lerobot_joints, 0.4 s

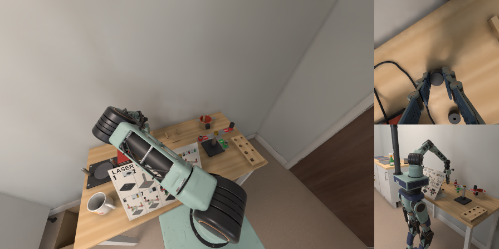R joints -39 70 -37 76 48 43 5, 629 168 30, 12 -2 -99, -26 -97 -1, 27. Torso joints 447. Base. Camera -5 104 785, 65 -27 -71, -38 -93 0
{"j1.pos": -38.9, "j2.pos": 70.4, "j3.pos": -36.9, "j4.pos": 75.6, "j5.pos": 47.7, "j6.pos": 42.8, "j7.pos": 4.6, "grip.pos": 20, "t1.pos": 446.6, "forward.pos": 0.0, "left.pos": 0.0, "turn_left.pos": 0.0}

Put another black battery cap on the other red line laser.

{"j1.pos": -40.2, "j2.pos": 68.1, "j3.pos": -38.9, "j4.pos": 77.4, "j5.pos": 48.2, "j6.pos": 44.5, "j7.pos": 3.8, "grip.pos": 0, "t1.pos": 447.1, "forward.pos": 0.0, "left.pos": 0.0, "turn_left.pos": 0.0}
